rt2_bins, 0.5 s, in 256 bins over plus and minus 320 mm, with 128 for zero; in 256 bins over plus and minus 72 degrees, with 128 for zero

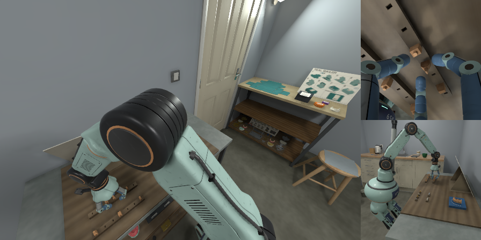R 391 247 39, -1 0 -100, 50 -87 0, 39, tips 0 -28 147, 24 14 147, -24 14 146. Base. Camera 41 154 650, 60 -51 -61, -64 -77 0

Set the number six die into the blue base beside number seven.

0 128 128 128 128 128 128 215 128 132 128 125 127 128 131 127 128 128 128 128
